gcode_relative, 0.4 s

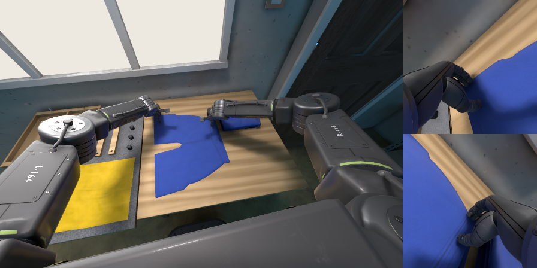R 613 -164 18, 0 0 -100, 100 0 0, 40, tips 13 13 104, 17 66 106, 4 66 105, -10 66 102, -23 68 92. L 695 104 18, 0 0 -100, -100 0 0, 40, tips 13 -13 104, 18 -66 105, 4 -66 105, -10 -66 102, -23 -68 92. Base. Head -11 54. Camera 127 -15 606, 57 -12 -81, -20 -98 0

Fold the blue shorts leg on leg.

T1 G91 G1 X0.4 Y-0.3 Z-3.0 A0.0 B0.0 C0.0 S40.3
T2 G91 G1 X0.0 Y-0.1 Z-3.1
